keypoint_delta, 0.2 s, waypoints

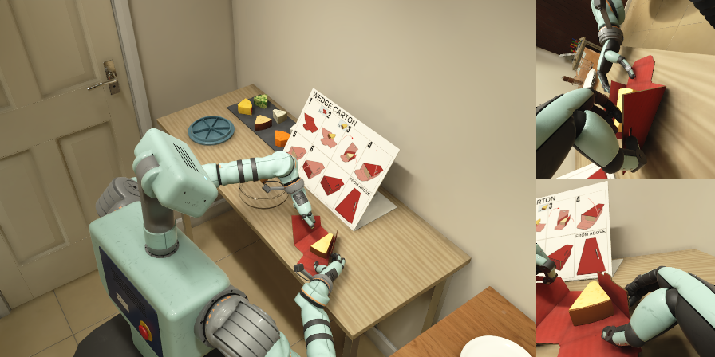R 149 1232 1021, -19 52 83, 93 -18 32, 40, tips 13 13 104, 18 66 105, 3 66 105. L 103 1200 1149, 26 96 9, -42 3 91, 14, tips 15 -22 89, 14 -61 92, 5 -36 63. Base. Camera 1249, -1 66 75, 100 2 0

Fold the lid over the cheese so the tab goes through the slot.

R499504501497502497507499501t490494499i500499500m500500500 L500500500499501504503500496t499501501i500501500m499500500 B500500500
